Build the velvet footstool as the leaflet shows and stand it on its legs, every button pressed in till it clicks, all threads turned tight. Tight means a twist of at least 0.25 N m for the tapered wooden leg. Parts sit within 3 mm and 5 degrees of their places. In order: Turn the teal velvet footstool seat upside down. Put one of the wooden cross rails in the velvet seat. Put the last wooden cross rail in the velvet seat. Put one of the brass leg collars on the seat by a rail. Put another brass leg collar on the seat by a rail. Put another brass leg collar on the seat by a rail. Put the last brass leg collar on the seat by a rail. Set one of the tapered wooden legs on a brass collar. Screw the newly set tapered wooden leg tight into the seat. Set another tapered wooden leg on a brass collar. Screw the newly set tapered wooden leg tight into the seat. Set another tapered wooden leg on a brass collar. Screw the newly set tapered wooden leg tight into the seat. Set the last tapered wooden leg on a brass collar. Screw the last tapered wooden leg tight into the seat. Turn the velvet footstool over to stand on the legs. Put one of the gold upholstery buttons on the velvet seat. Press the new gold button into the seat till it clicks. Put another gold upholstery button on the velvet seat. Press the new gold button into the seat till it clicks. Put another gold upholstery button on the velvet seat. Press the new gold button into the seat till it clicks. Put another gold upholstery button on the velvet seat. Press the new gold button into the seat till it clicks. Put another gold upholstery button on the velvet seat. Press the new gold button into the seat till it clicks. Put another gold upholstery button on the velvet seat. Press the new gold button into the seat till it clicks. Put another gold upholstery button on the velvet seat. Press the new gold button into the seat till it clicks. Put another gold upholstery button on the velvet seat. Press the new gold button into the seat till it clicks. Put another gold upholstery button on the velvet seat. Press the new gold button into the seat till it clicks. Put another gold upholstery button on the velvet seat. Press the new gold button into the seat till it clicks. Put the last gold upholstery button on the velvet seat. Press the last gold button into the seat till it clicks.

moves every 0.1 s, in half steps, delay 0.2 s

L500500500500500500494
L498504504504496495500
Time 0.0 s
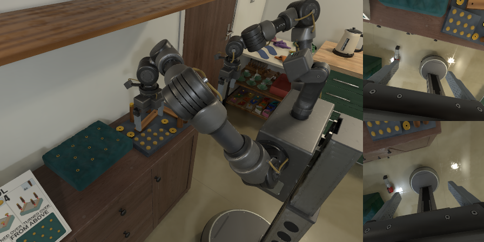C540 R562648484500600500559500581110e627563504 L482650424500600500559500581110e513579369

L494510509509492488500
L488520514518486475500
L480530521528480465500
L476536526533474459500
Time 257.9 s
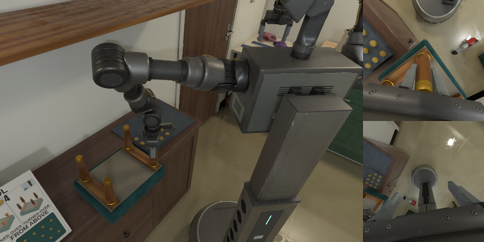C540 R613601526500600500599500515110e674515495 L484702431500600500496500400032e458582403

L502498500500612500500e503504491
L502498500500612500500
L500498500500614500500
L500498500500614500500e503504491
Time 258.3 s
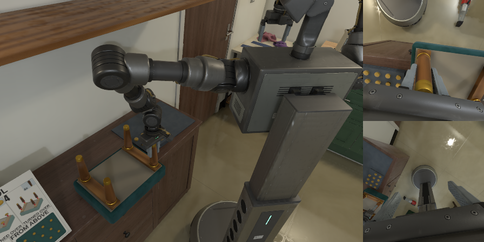C540 R613601526500600500599500515110e674516495 L484702431500600500426500433032e458582401

L500498500500614500500
L500498500500614500500
L500498500500614500500e504504487
L500498500500612500500
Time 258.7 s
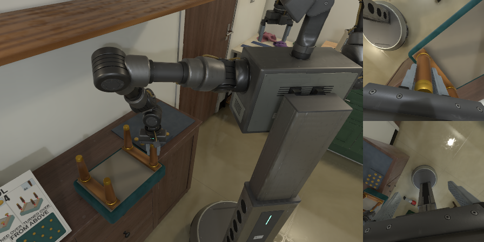C540 R614601526500600500599500515110e674515495 L484702431500600500400500506032e459583400

L500498500500614500500
L500498500500606500511
L500498500500570500500
L500496500500528500500
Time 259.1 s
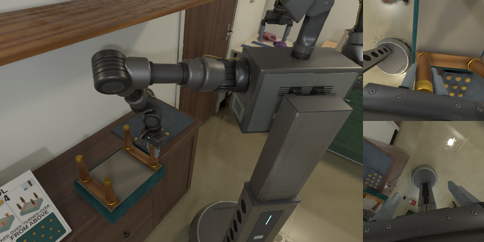C540 R614601526500600500599500515110e674516495 L484702431500600500434500575032e459584398

L502498500
L502500500500492500500
L502500500500456500500
L500500500500416500500e499498504
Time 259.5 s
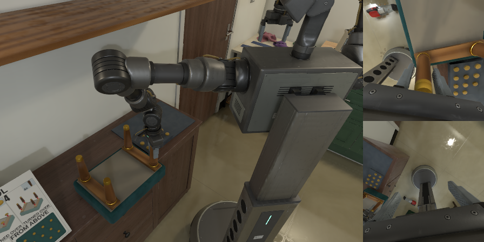C540 R614601526500600500599500515110e674515495 L484702431500600500451500587043e459584398

L500500500500392500500
L500500500500386500500
L500500500500386500500e499498504
L500500500500388500500
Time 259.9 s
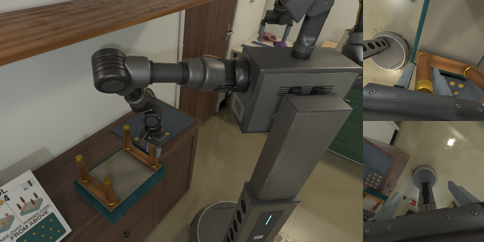C540 R614601526500600500599500515110e674515495 L484702431500600500411500546043e459584399

L500498500500388500500
L500498500500386500500
L500500500500386500500
L500500502500386500500e500500500
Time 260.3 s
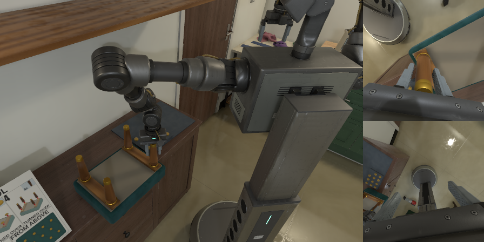C540 R614601526500600500599500515110e674515495 L484702431500600500405500469043e459583400

L500500500500388500500
L502500500500388500500
L502500498498386500500
L500500502500388500500
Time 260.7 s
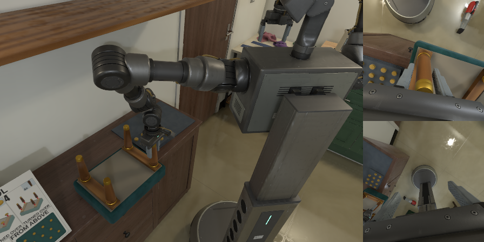C540 R614601526500600500599500515110e674516495 L484702431500600500456500410043e459582401

L500500500500388500500
L500498500500386500500e501498504
L500498500498388500500
L500500500500388500500
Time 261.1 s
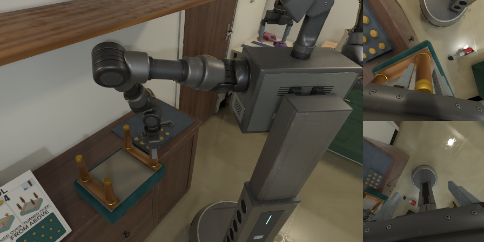C540 R614601526500600500599500515110e674516495 L484702431500600500534500406043e458581403

L502500500500388500500
L500500500500386500500e500502502
L500500500500386500500
L500500500500388500500
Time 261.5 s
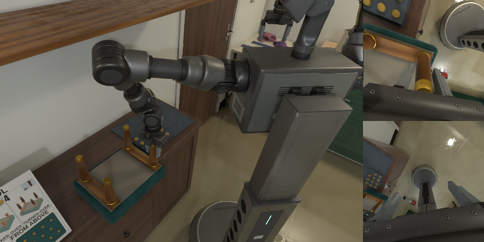C540 R614601526500600500599500515110e674516495 L484702431500600500591500458043e458580404

L502500498498388500500
L500500500498386500500
L500500502500386500500
L500500502500394500500e500498498
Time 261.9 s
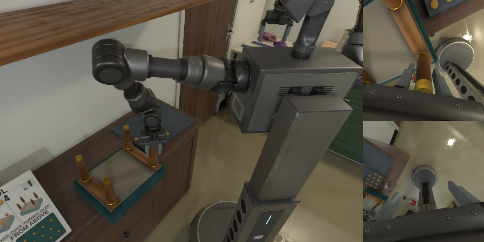C540 R614601526500600500599500515110e674515495 L484702431500600500593500535043e457580406

L502498500500430500500
hold
L500500498
L500500500500500500460
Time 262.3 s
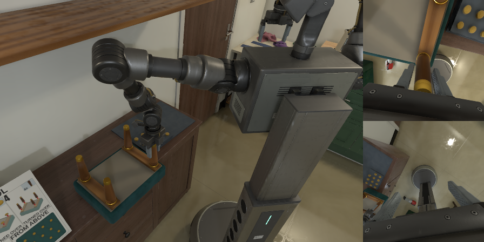C540 R614601526500600500599500515110e674516495 L484702431500600500557500582043e457580406

L500500500500500500460
L500500500500500500460
L500500500500500500467
hold
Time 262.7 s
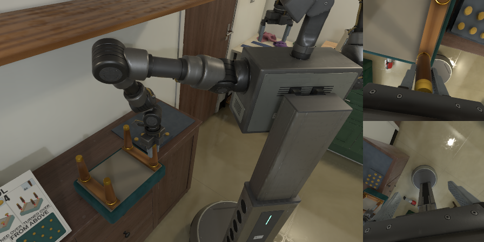C540 R614601526500600500599500515110e674516495 L484702431500600500556500583033e457580406

hold
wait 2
L500500500500544500500
L500500500500590500500
L500500500500612500500
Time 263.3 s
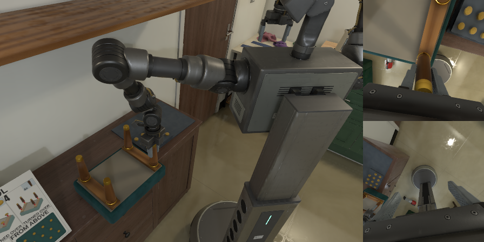C540 R614601526500600500599500515110e674516495 L484702431500600500558500581032e457580406

L500500500500612500500
L500500500500612500500
L500500500500614500500e502504490
L500500500500614500500
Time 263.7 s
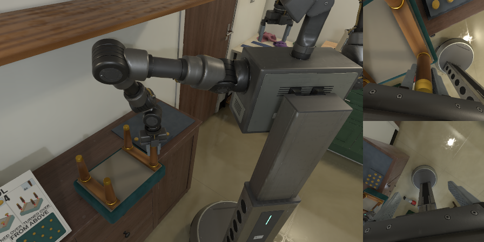C540 R614601526500600500599500515110e674516495 L484702431500600500598500518032e457580406

L500500500500614498500
L500500500500614498500
L502500500500612498500e502504490
L502500500500612498500
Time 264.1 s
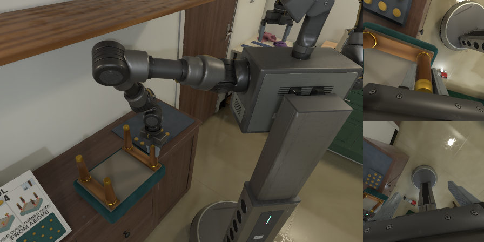C540 R614601526500600500599500515110e674516495 L484702431500600500581500442032e458581404

L502500500500612498500
L502500500500614498500
L502498500500614500500e503502491
L502498500500612500500
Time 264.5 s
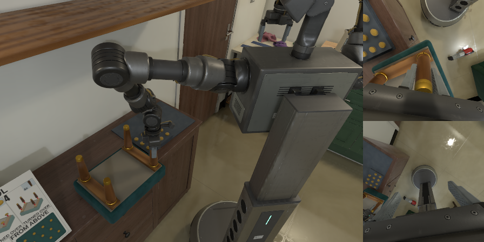C540 R613601526500600500599500515110e674515495 L484702431500600500516500401032e458581403

L502498500500612500500
L502498500500612500500e503506491
L502498500500614500500
L502498500500614500500
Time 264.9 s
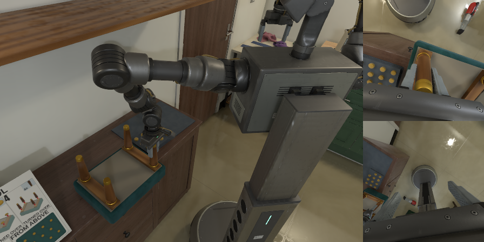C540 R613601526500600500599500515110e674515495 L484702431500600500441500419032e458582402

L502498500500612500500
L502498500500612500500e503506493
L500498500500614500500
L500498500500614500500
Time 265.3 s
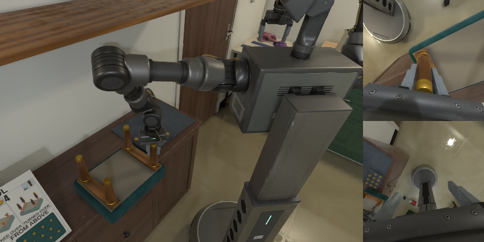C540 R613601526500600500599500515110e674515495 L484702431500600500401500486032e459583400

L500498500500612500500e503504491
L500498500500612500500
L500498500500606500511
L500498500500570500500
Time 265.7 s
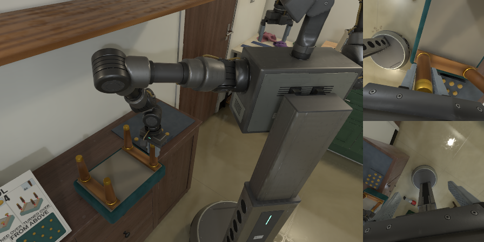C540 R614601526500600500599500515110e674515495 L484702431500600500420500561032e459584399

L500498500500528500500
L500498500500506500500
L502500500500494500500
L502500500500456500500
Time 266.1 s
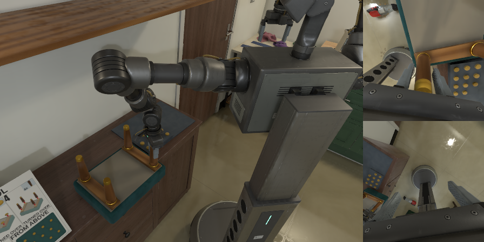C540 R614601526500600500599500515110e674515495 L484702431500600500451500587043e459584398

L502500500500414500500e500500500
L500500500500392500500
L500500500500388500500
L500500500500388500500
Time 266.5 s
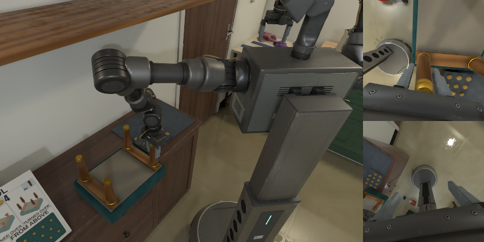C540 R614601526500600500599500515110e674516495 L484702431500600500422500562043e459584399

L500500500500386500500
L500498500500388500500e500498502
L500498500500386500500
L500500500500386502500
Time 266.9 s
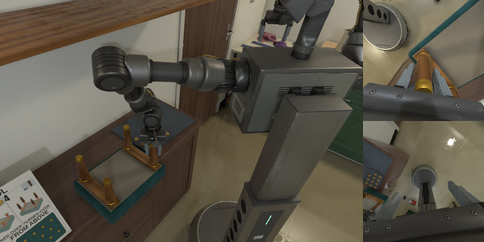C540 R614601526500600500599500515110e674516495 L484702431500600500401500488043e459583400

L500500500500386500500
L500500500500388500500
L500500500500386500500e499496504
L502500500498388500500
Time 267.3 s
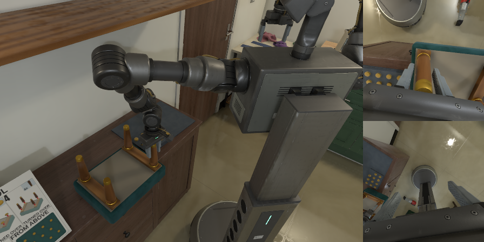C540 R614601526500600500599500515110e674516495 L484702431500600500440500420043e458582401

L500498500500388500500
L500500500500388500500e499496504
L500500500500386500500
L500500500500386500500
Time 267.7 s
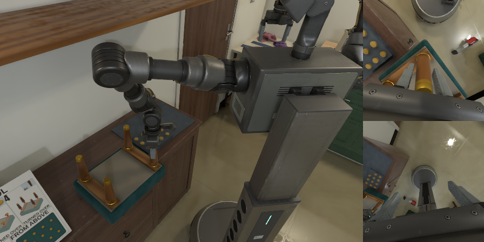C540 R614601526500600500599500515110e674516495 L484702431500600500514500401043e458581403

L500498500500386500500e500498502
L500500500500388500500
L502500500500386500500
L502500500498386500500
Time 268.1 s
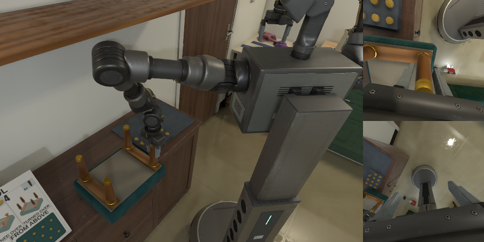C540 R614601526500600500599500515110e674516495 L484702431500600500581500441043e458581404

L500500500500386500500
L500500500500386500500e500500500
L500500498500386500500
L500498502500386500500
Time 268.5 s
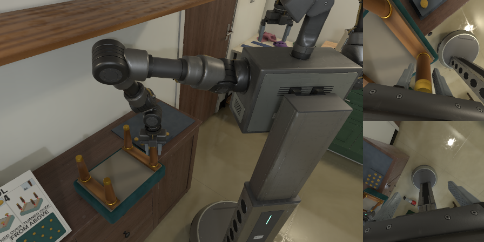C540 R614601526500600500599500515110e674516495 L484702431500600500599500516043e457580406

L500500500500396500500
L502500500500432500500
hold
hold
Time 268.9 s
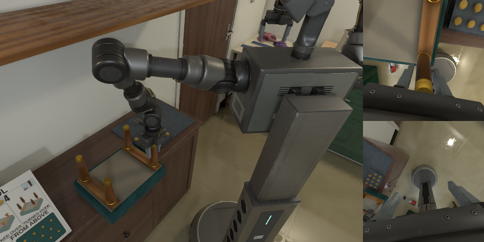C540 R614601526500600500599500515110e674515495 L484702431500600500561500579043e457580406

L500500500500500500460
L500500500500500500460
L500500500500500500460
L500500500500502500460
hold
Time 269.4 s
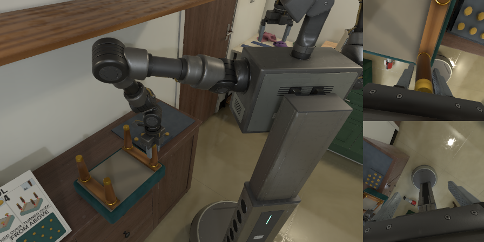C540 R614601526500600500599500515110e674515495 L484702431500600500556500583041e457580407

L500498500500500500500
hold
hold
L500498500500546500500
L500498500500592500500
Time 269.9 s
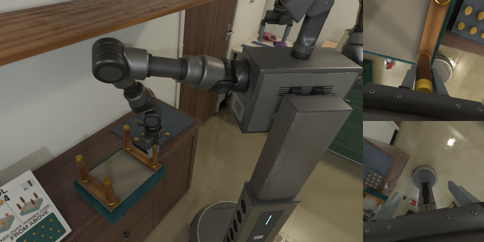C540 R614601526500600500599500515110e674516495 L484702431500600500557500582032e457580407

L500498500500614500500e504506487
L500498500500614500500
L500498500500616500500
L500498500500616500500
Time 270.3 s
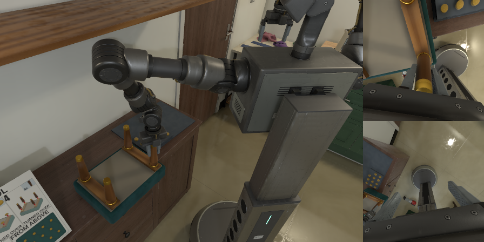C540 R614601526500600500599500515110e674515495 L484702431500600500593500536032e457580406

L500498500500618500500
L500498500500618500500
L500498500500616498500e504506489
L502498500500616498500
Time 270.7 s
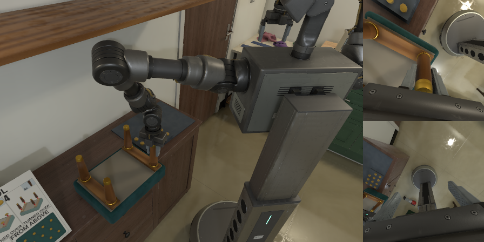C540 R614601526500600500599500515110e674515495 L484702431500600500590500456032e457581405

L502498500500616500500
L502498500500618500500
L502498500500618500500
L502498500500616500500e503504491
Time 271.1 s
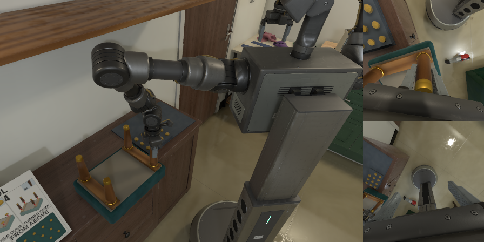C540 R613601526500600500599500515110e674516495 L484702431500600500529500404032e458581403

L502498500500618500500
L502498500500618500500
L502498500500616500500e503504491
L502498500500618500500
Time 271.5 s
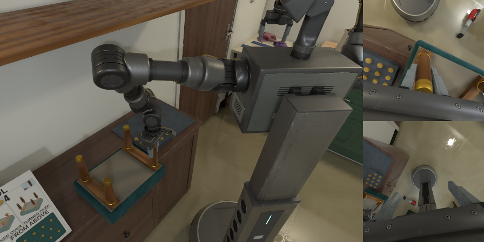C540 R613601526500600500599500515110e674515495 L484702431500600500449500414032e458582402

L502498500500618500500
L502498500500616500500
L500498500500618500500e504506489
L500498500500608500511
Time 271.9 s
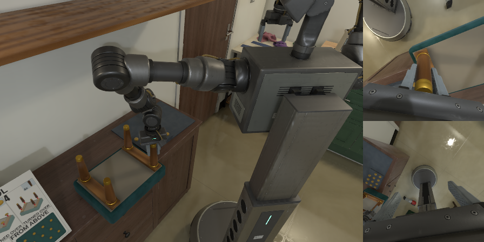C540 R613601526500600500599500515110e674515495 L484702431500600500402500479032e459583400

L500498500500570500500
L500498500500528500500
hold
L500500500500494500500
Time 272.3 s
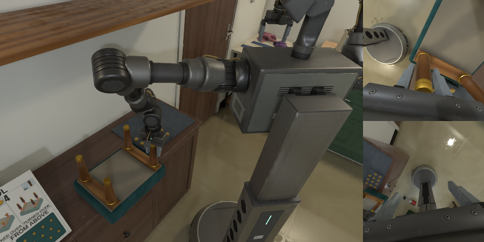C540 R614601526500600500599500515110e674516495 L484702431500600500408500539043e459584399

L500500500500460500500
L502498500500426500500
L502498500500406500500
L500500500500400500500e499498504
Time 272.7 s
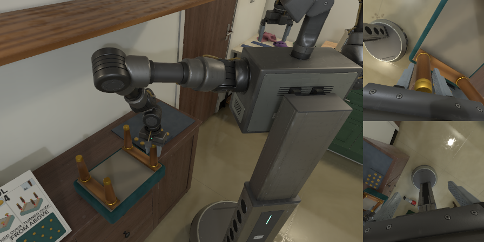C540 R614601526500600500599500515110e674516495 L484702431500600500403500523043e459583399

L500500500500400500500
L500500500500402500500
L500500500500402500500
L500500500500408500500e500502502
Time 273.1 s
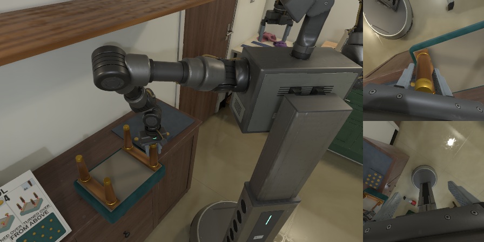C540 R614601526500600500599500515110e674515495 L484702431500600500410500455043e459583400

L500500500500440500500
L500498500500476500500
hold
L502500500500500500460
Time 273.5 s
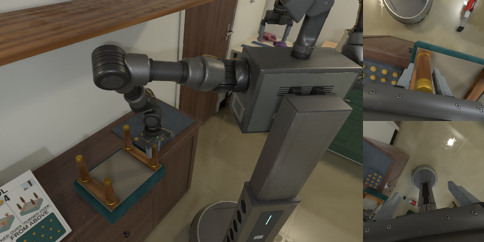C540 R614601526500600500599500515110e674516495 L484702431500600500445500417043e459582401

L502500500500500500460
L500500500500500500460
hold
L500500500500500500467
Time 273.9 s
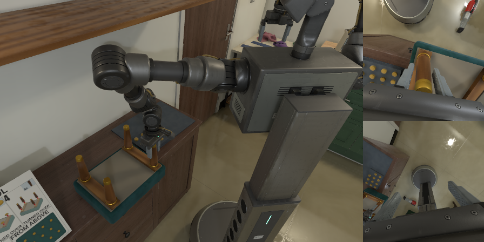C540 R614601526500600500599500515110e674516495 L484702431500600500445500416036e459582401

hold
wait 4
L500500500500538500500
L500500500500576500500
L500500500500596500500
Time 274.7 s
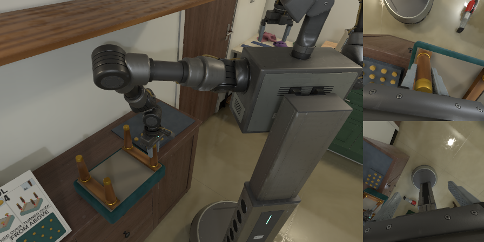C540 R614601526500600500599500515110e674516495 L484702431500600500444500417032e459582401

L500500500500598500500
L500500500500600500500e503508491
L500500500500596500500
L500500502500564500500
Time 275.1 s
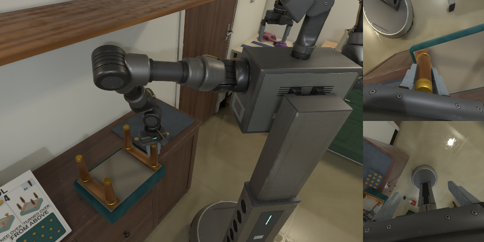C540 R614601526500600500599500515110e674516495 L484702431500600500405500467033e459582401

L500500500500528500500
hold
hold
L500502500500502500515
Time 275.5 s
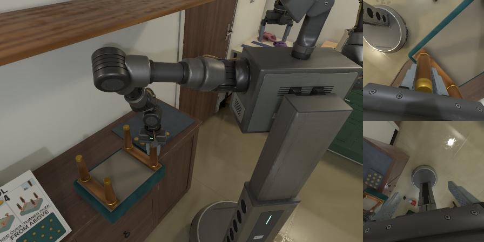C540 R614601526500600500599500515110e674516495 L484702431500600500400500503032e459583400

hold
hold
hold
L501498504
L503494520
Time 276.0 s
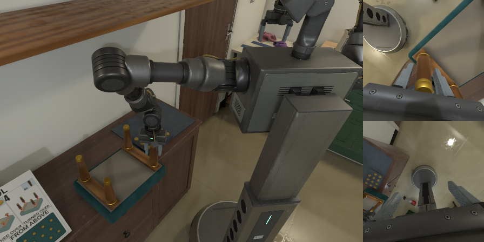C540 R614601526500600500599500515110e674516495 L484702431500600500400500503047e459583400

L504492540500502500540
L514500565504508499540
L526510579508514499537
L542528575516522498500
